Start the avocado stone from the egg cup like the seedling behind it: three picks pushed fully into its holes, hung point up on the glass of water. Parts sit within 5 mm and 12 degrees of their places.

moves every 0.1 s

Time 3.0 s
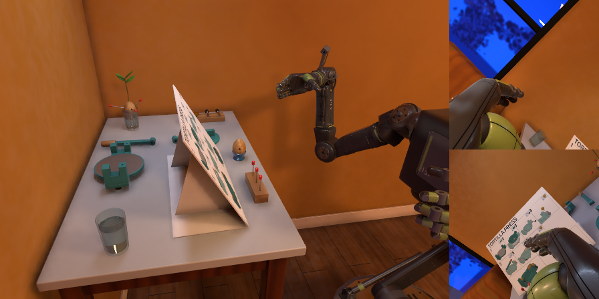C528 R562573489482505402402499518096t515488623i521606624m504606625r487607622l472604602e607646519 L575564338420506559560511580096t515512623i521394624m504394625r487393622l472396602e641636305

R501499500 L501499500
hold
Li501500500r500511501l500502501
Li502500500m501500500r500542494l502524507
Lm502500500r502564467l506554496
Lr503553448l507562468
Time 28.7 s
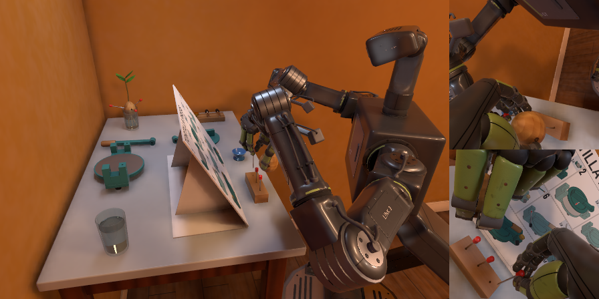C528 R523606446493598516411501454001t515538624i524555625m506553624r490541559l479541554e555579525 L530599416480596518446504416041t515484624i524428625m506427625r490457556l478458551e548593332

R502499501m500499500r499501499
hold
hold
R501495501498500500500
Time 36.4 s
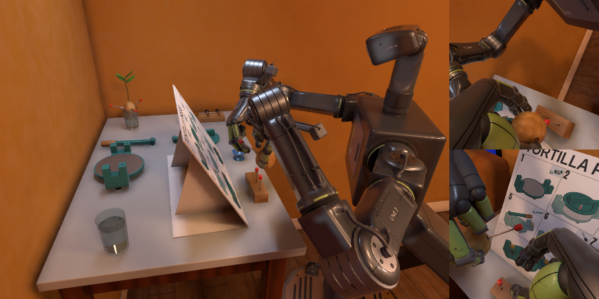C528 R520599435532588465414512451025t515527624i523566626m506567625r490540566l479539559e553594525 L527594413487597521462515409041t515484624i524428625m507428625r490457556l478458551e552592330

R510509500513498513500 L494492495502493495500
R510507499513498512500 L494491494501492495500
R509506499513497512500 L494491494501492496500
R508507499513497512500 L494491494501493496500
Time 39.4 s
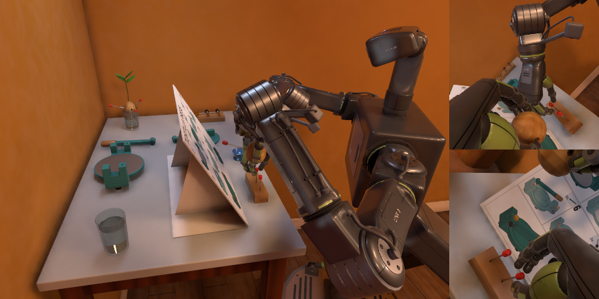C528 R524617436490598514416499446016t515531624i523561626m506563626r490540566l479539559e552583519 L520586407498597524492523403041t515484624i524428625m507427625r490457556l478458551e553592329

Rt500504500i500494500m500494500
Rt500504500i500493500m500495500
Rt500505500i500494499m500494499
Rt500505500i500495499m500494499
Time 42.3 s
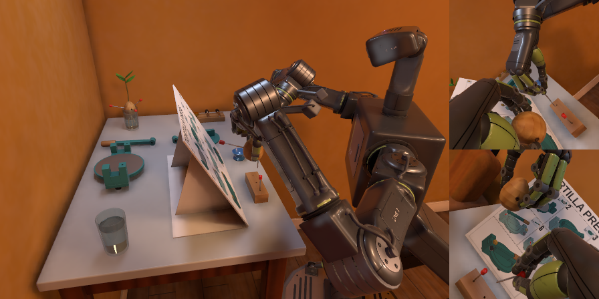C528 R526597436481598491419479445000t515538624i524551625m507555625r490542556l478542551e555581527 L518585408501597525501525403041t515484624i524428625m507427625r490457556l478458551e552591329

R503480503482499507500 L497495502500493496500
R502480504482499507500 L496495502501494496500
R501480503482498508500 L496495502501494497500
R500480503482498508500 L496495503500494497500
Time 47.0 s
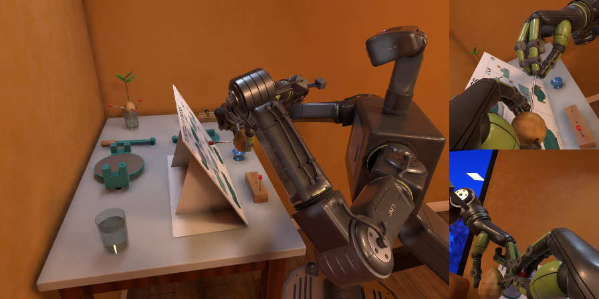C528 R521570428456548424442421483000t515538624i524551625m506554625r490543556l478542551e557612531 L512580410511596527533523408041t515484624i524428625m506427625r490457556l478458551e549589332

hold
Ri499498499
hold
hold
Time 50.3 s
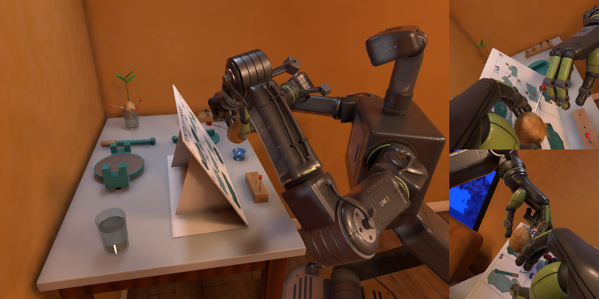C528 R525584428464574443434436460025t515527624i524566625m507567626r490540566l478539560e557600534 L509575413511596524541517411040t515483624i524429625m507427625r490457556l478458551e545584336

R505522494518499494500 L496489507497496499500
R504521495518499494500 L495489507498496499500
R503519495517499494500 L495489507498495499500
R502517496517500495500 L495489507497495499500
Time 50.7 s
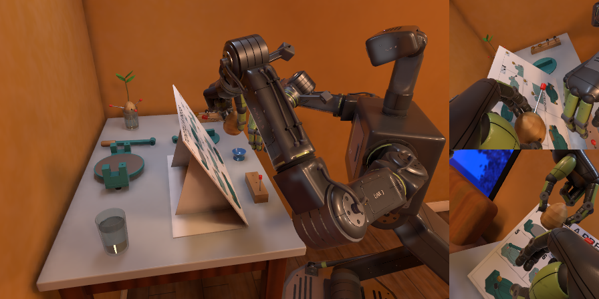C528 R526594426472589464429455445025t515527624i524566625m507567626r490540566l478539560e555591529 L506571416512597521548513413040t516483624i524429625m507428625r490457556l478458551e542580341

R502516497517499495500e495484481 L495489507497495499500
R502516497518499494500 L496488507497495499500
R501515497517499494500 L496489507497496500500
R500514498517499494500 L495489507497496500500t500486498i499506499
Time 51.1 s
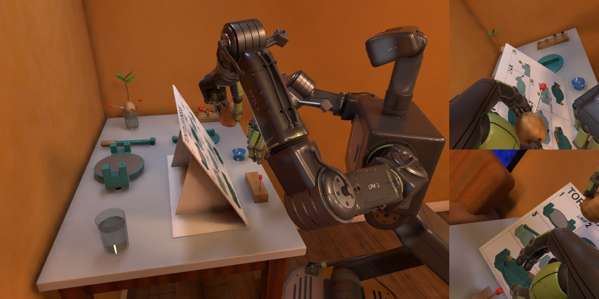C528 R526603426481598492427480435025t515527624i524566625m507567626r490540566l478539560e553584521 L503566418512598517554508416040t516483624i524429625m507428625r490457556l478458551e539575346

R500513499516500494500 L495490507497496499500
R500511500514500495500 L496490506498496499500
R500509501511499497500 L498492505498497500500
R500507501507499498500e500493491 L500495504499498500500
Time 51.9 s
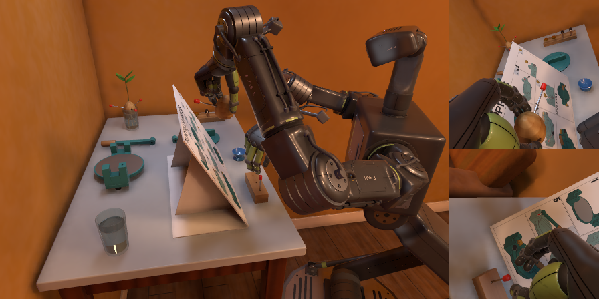C528 R526609426488598513426500433025t515527624i524566625m507567626r490540566l478539560e552577513 L501563421512598515559505419040t516483624i524429625m507428625r490457556l478458551e537571351

hold
R505497502500501499500 L502501506500499500500
R509496503500501498500 L502505512500498500500
R514493505499502496500 L502513522501496499500t499487498
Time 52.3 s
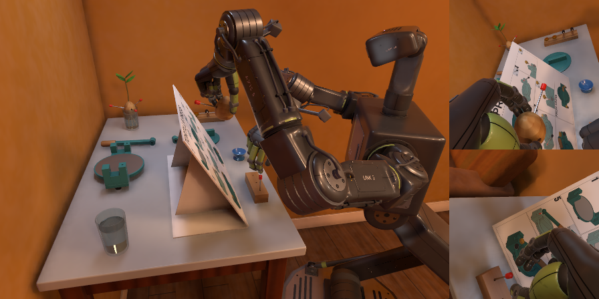C528 R528608427491599513425502433025t515527624i524566625m507567626r490540566l478539560e552577513 L501565424512598515561505421040t516483624i524429625m507428625r490457556l478458551e537571351

R518491507499504495500 L502520530501494498500
R522489509500505494500 L503524535502493498500e495506504
R525489509500505493500 L505527537502493499500
R525488508500505492500 L506528537503492499500
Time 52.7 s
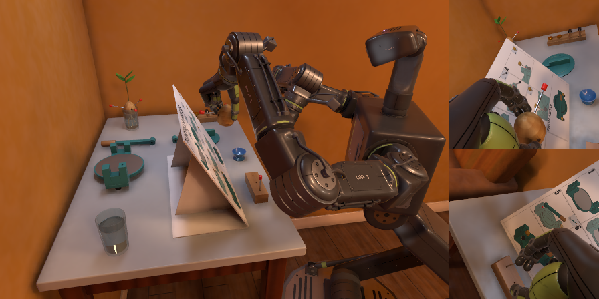C528 R538604430501599512421508439025t515527624i524566625m507567626r490540566l478539560e553574514 L502577439513597519569505427040t515483624i524429625m507427625r490457556l478458551e534574353

R526488508500505492500 L506529538503492499500
R525488509500505492500 L507528538503492499500
R525489509500505492500e508482505 L508528538503492498500
R526488509501505492500e510478506 L509528538503493498500
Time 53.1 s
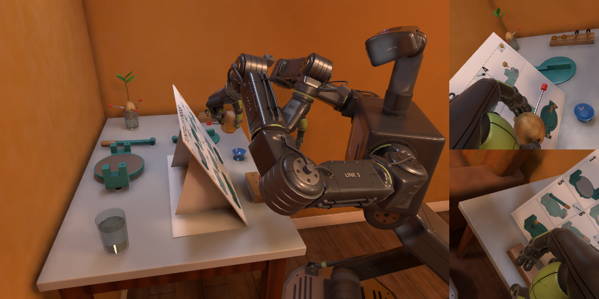C528 R549600434514598512418518445025t515527624i524566625m507567626r490540566l478539560e555569516 L505590455513596525577506436040t515483624i524429625m507427625r490457556l478458551e530577359

R527488509501505492500e511479506 L510528538504492498500
R527488509501505492500e511480506 L510527537504492499500
R527488509501505492500e509484506 L511527536504492499500t502487498
R527488509501505491500e509486505 L512528537504492498500
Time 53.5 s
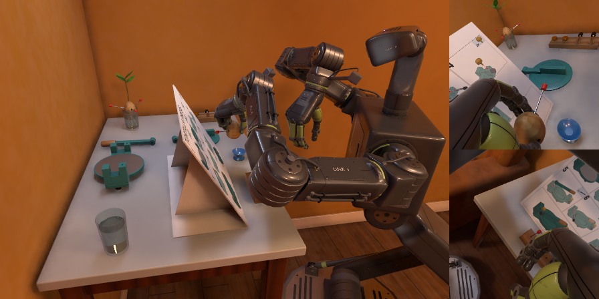C528 R561595437526596511417528452025t515527624i524566625m507567626r490540566l478539560e560560519 L509602471512594532584507446040t515483624i524429625m507427625r490457556l478458551e526579368

R526489510501505491500e513482507 L512529536504492498500
R524489509501504492500e512484506 L512527532504493499500
R522490507501504494500 L513525528504494499500
R515494505501502496500 L509519518503495499500
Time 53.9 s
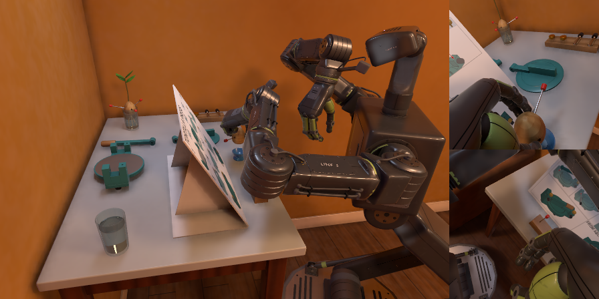C528 R571591441537593510417537458025t515527624i524566625m507567626r490540566l478539560e565554521 L514614485511592538589508455040t515483624i524429625m507427625r490457556l478458551e522583379

R508496503501501497500 L505513509
L502506503e499502502
Le500499499
hold
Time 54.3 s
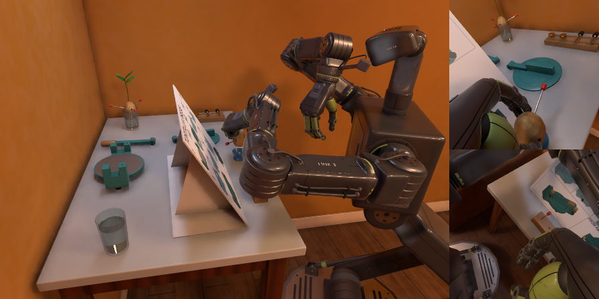C528 R572590441539592511418539459025t515527624i524566625m507567626r490540566l478539560e565554521 L514616486511592539590508456040t515483624i524429625m507427625r490457556l478458551e522585381

hold
L501503500
L501508500
L501512500501500500500
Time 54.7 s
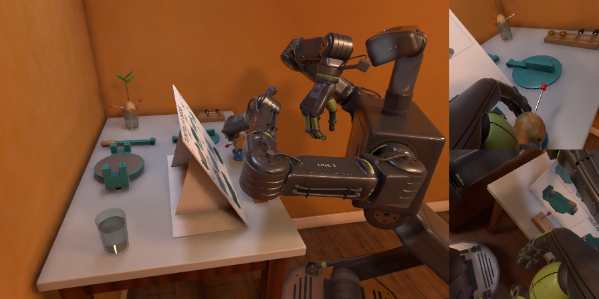C528 R572590441539592511418539459025t515527624i524566625m507567626r490540566l478539560e565554521 L514619486511592539590508456040t515483624i524429625m507427625r490457556l478458551e521586381

L500513500
L501510500
L501506500
L501505500
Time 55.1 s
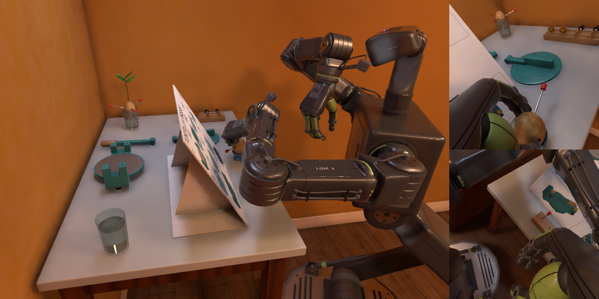C528 R572590441539592511418540459025t515527624i524566625m507567626r490540566l478539560e565554521 L514623486511591540590508456040t515483624i524429625m507427625r490457556l478458551e521589380

L501505500t500490499i500504499m500505499
Lt500497500i500501500m500502500
Lt500501500i500499500m500499500
Lt500503500i500497500m500497500
Lt500505500i500495500m500495500
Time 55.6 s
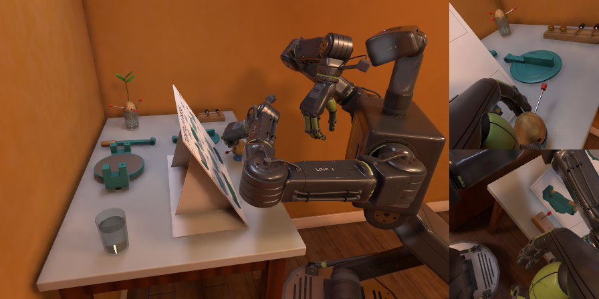C528 R572590441539592511418539459025t515527624i524566625m507567626r490540566l478539560e565554521 L514624486511591540590508456044t515485625i524426625m507425625r490457556l478458551e521590380

Lt500511500i500486500m500487500r500502504l501502502
Lt500507500i500489500m500490500r500501503l501503503
Lt500503500r500502507l501502506
Lr500500504
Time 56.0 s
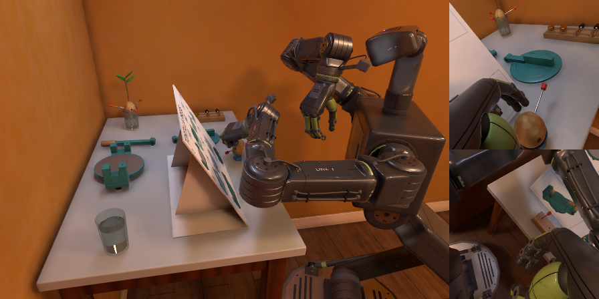C528 R572590441539592511418539459025t515527624i524566625m507567626r490540566l478539560e565554521 L514625486511591539590508457063t515493625i524415625m507415626r490459561l479461555e521590380

Lr500501503l500500503
Lr500500502l500500502
L501499500499500500500r500500502l500500502
L501499501497500501500r500500502
L502499502494500502500r500500502l500500502
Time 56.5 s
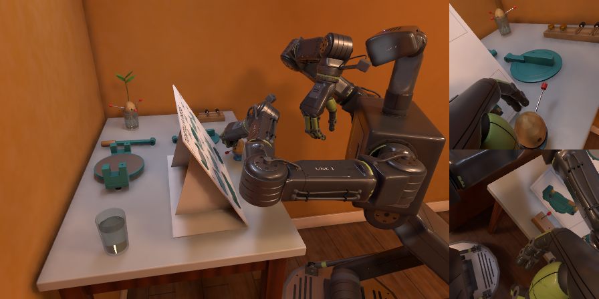C528 R572590441539592511418539459025t515527624i524566625m507567626r490540566l478539560e565554521 L514625486510592538590508456062t515492625i524415625m507415626r490459564l478461559e521589381

L502499502492501502500e500487512
L502499503489501503500r500501501
L502498503486501504500
L503499503485501505500
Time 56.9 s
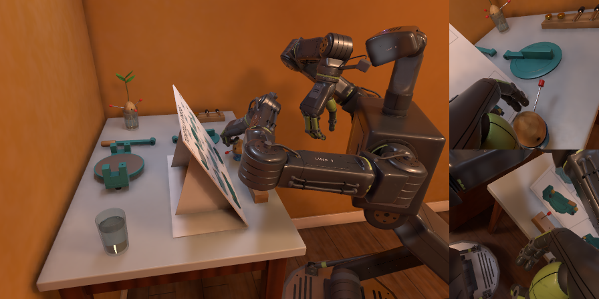C528 R572590441539592511418540459025t515527624i524566625m507567626r490540566l478539560e565554521 L514625486507597522589504454062t515492625i524415625m507415625r490460566l478461560e521583388

L502499503486502505500
L502500503488501504500
L502499502490501503500
L502499501493501502500
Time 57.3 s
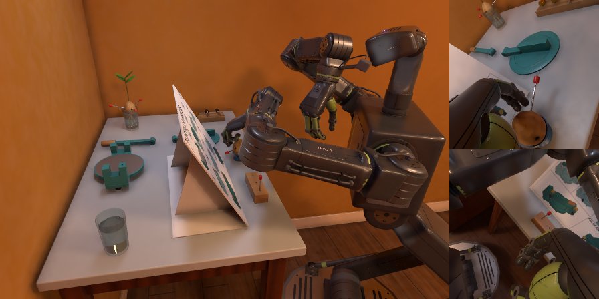C528 R572590441539592511418539459025t515527624i524566625m507567626r490540566l478539560e565554521 L515625487501600504588501452062t515492625i524415625m507415625r490460566l478461560e522578397

L501499501496500501500
hold
L501499500499500500500
hold
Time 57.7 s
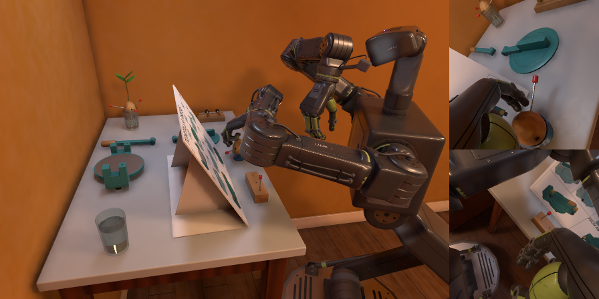C528 R572590441539592511418539459025t515527624i524566625m507567626r490540566l478539560e565554521 L515625487500600500588500452062t515492625i524415625m507415625r490460566l478461560e523577399

hold
L501500500500501501500
L501502500t500496500i500505500m500505500
hold
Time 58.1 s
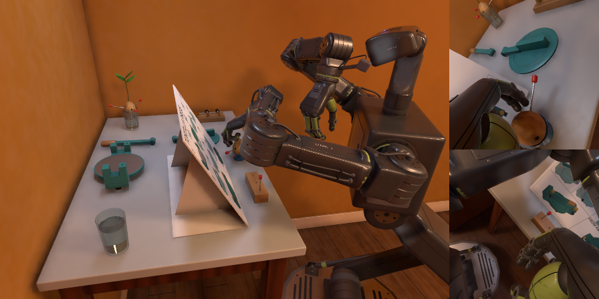C528 R572590441539592511418539459025t515527624i524566625m507567626r490540566l478539560e565554521 L515626487500600500587500451061t515492625i524415625m507415626r490460566l478461560e522577399

L500500500501500500500t500496500i500505500m500505500
Lt500496500i500505500m500505500
Lt500496500i500505500m500505500
Lt500496500i500505500m500505500
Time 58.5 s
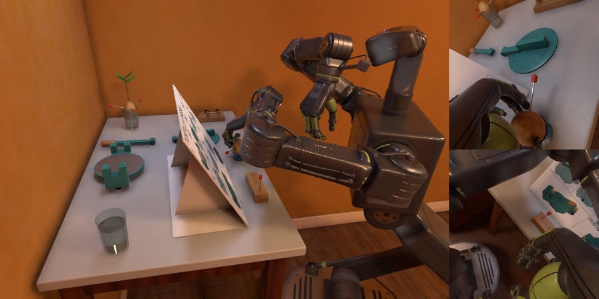C528 R572590441539592511418539459025t515527624i524566625m507567626r490540566l478539560e565554521 L515626487500600501587500451050t515487625i524421625m507421626r490460566l478461560e522578398

Lt500496500i500505500m500506500
Lt499496500i500505500m500506500
Lt500501500i500505500m500501500
Lt500498499i500501500m500502499
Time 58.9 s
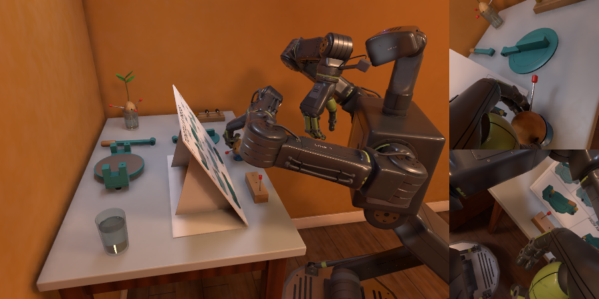C528 R572590441539592511418539459025t515527624i524566625m507567626r490540566l478539560e565554521 L514626487500600501587501451043t515485625i524427625m507426626r490460566l478461560e522578398

L502499500t500492499i499502500m500504499r500500499l501500498
Lt501486498i499503499m499506498r500500497
L501498500t501485498i499505499m499507498l501499497
L501495500i499507499m500508498r500500497
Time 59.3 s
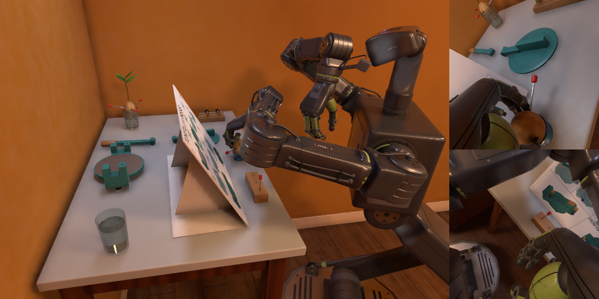C528 R572590441539592511418539459025t515527624i524566625m507567626r490540566l478539560e565554521 L515626487500600501587501451042t515484624i524427625m506426626r490460564l479461558e522578398

L501492500t501486498r500500497l501500497
L501489500r500500497l500500498
L501486500r500500497l500500498e503490500
L501482500r500500497l500500498
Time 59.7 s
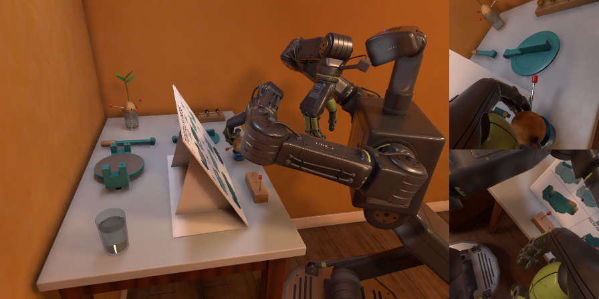C528 R572590441539592511418539459025t515527624i524566625m507567626r490540566l478539560e565554521 L515622487500600501587500451041t515484624i523427626m507427626r490460560l479460555e523575398

L501479500
L501482500r500499498l500499498
L501487500
hold
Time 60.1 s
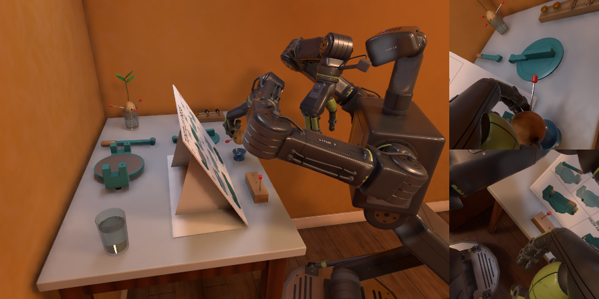C528 R572590441539592511418539459025t515527624i524566625m507567626r490540566l478539560e565554521 L515615487500600500587501451041t515484624i523427626m507427626r490460558l479460553e524572398

L501497500r499499499l500499498
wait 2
Lr500499499
hold
L501499499
hold
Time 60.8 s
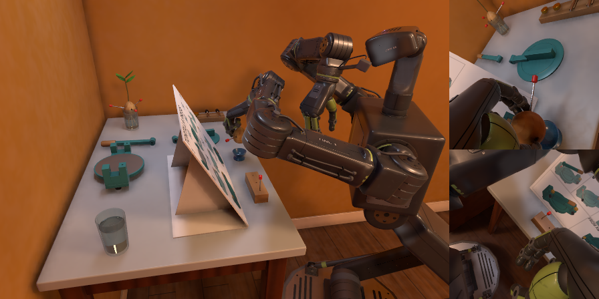C528 R572590441539592511418539459025t515527624i524566625m507567626r490540566l478539560e565554521 L515615487500600501587501451041t515484624i523427626m507427626r490458556l478458551e524571398

hold
hold
R498498498500500502500 L499495498
R494498496500499503500 L498491495500501499500
R489506492500498506500 L495481488500502499500
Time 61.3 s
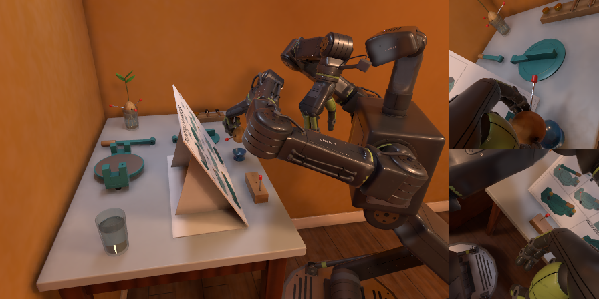C528 R570590441536592511417538458025t515527624i524566625m507567626r490540566l478539560e565554520 L514613486500600501587500451041t515484624i523427626m507427626r490458556l478458551e524571397

R484515488499497510500 L491472482500503498500
R475522484499496513500 L487464476500503498500
R467525482500495515500 L486460473499504497500
R461523483500495515500 L486459474499504497500e506488480
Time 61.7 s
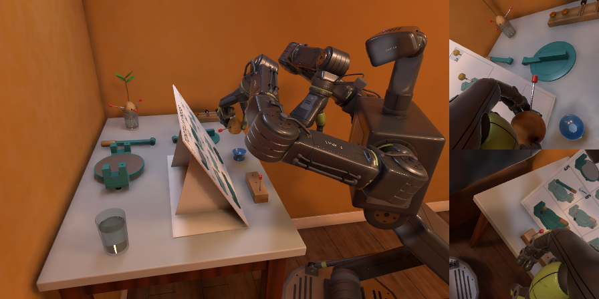C528 R559599434519597512415523453025t515527624i524566625m507567626r490540566l478539560e562556516 L509599477504600500584497446041t515484624i523427626m507427626r490458556l478458551e525568388

R458519484500495514500 L487462476500504497500e507487483
R455515487500496513500 L489465478500503498500e506490486
R454511488500496513500 L490467480500503498500
R458508491500496511500 L491472483
